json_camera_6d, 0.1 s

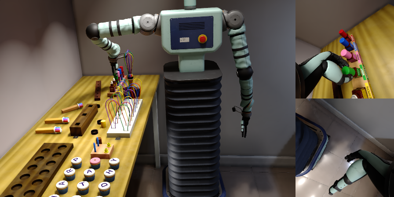R 618 227 2105, -23 91 -35, 34 41 85, 81, tips 13 -10 103, 18 89 104, 3 90 105. L -219 -162 2223, 13 97 19, 31 14 -94, 20, tips 13 -23 104, 20 -55 105, 5 -56 105. Base. Camera 1588, -6 -93 -37
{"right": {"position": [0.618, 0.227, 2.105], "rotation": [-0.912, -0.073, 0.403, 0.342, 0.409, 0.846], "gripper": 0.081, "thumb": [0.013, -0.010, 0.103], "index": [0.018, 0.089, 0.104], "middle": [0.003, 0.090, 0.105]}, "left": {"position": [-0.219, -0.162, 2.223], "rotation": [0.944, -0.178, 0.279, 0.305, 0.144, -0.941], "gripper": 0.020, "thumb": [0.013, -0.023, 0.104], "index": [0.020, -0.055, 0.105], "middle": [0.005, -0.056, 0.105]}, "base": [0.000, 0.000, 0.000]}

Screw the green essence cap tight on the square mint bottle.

{"right": {"position": [0.618, 0.227, 2.105], "rotation": [-0.912, -0.073, 0.403, 0.342, 0.407, 0.847], "gripper": 0.081, "thumb": [0.013, -0.010, 0.103], "index": [0.018, 0.089, 0.104], "middle": [0.003, 0.090, 0.105]}, "left": {"position": [-0.218, -0.162, 2.224], "rotation": [0.991, -0.022, -0.131, -0.125, 0.179, -0.976], "gripper": 0.005, "thumb": [0.014, -0.034, 0.101], "index": [0.019, -0.048, 0.103], "middle": [0.005, -0.051, 0.103]}, "base": [0.000, 0.000, 0.000]}
